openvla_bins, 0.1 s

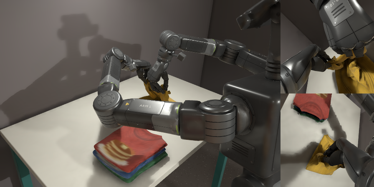R 99 -13 1084, 31 72 62, -84 51 -17, 1, tips 14 34 125, 20 49 125, 3 51 126, -13 47 122, -28 49 109. L 37 -62 1171, 31 72 62, -75 58 -30, 1, tips 14 -36 125, 21 -53 126, 3 -51 126, -12 -47 122, -28 -49 109. Base. Camera 629, 3 -88 -48

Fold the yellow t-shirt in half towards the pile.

124 134 128 131 129 126 0 128 128 128 128 128 128 128 128 128 128 128 128 128 128 128 124 134 128 130 129 126 0 128 128 128 128 128 128 128 128 128 128 128 128 128 128 128 128 128 128
